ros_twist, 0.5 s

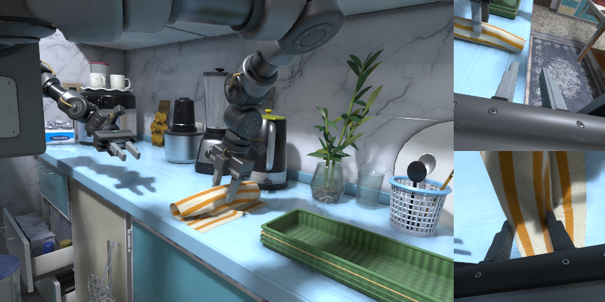R 553 -118 45, 2 28 -96, -6 -96 -28, 46. L 418 113 124, -6 -95 -31, -100 6 1, 31. Camera 9 -601 297, 74 65 -19, 66 -75 5

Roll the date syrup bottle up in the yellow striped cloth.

right_twist: {linear: {x: 0.000, y: -0.008, z: -0.002}, angular: {x: 1.14, y: -0.06, z: 0.00}}
right_gripper: {position: 0.033}
left_twist: {linear: {x: 0.000, y: 0.000, z: 0.000}, angular: {x: 0.00, y: 0.00, z: 0.00}}
left_gripper: {position: 0.031}
